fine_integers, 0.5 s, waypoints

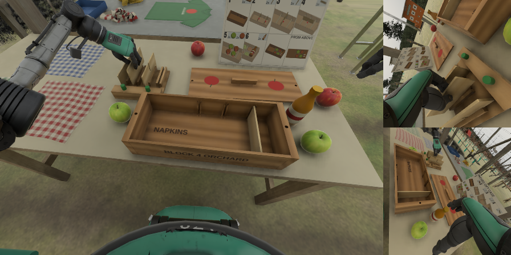R 378 -386 255, 1 0 -100, 75 66 1, 96, tips 15 -12 123, 21 106 124, 4 106 125, -13 107 122, -28 104 102. L 676 275 87, 37 -2 -93, 6 100 0, 0, tips 15 -40 124, 23 -54 125, 6 -53 125, -10 -42 56, -22 -42 51. Base. Head 3 49. Camera 135 4 451, 55 3 -83, 5 -100 -1
37815,-38555,25479,12914,28554,78,9600,1494,-1203,12307,2111,10565,12424,396,10633,12532,-1254,10668,12163,-2814,10436,10223,67630,27495,8746,869,27620,-157,0,1510,-4021,12357,2324,-5351,12488,624,-5274,12497,-998,-4205,5626,-2187,-4184,5097,0,0,0,507,8490

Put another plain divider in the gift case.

37784,-38510,25529,12966,28497,77,9600,1492,-1200,12307,2112,10562,12425,393,10631,12533,-1256,10666,12164,-2815,10434,10224,64684,26345,15746,850,27607,-152,80,2480,-9094,8481,1723,-2642,10797,325,-2409,10405,-942,-4087,5712,-2156,-4196,5070,0,-1,-1,511,8489
